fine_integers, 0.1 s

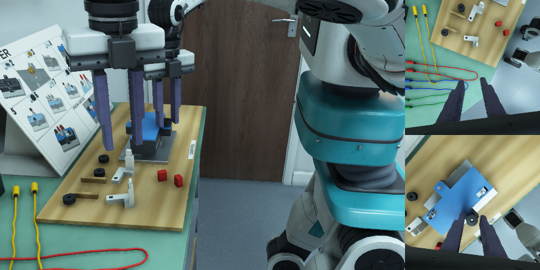R 451 -30 93, 0 0 -100, -77 -64 0, 31. L 451 301 210, 0 0 -100, -84 -54 0, 34. Base. Camera 278 780 469, 9 -89 -45, -99 -11 3
45053,-2991,9280,28453,-13267,-6,3133,45095,30092,20986,-27578,14983,-10,3402,0,0,0

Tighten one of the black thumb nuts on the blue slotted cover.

45058,-3010,9279,30785,-6132,5,3133,45085,30113,20975,-27554,15005,9,3402,-4,0,1
